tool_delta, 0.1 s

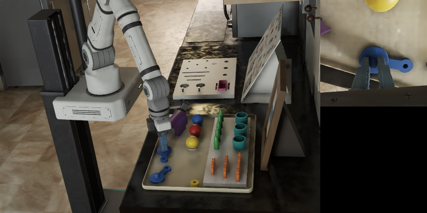R -92 910 1385, 0 100 0, 25 0 -97, 12. Base. Camera 939, -5 48 88, 99 11 0

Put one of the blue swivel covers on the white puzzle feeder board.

R500499481500500500488
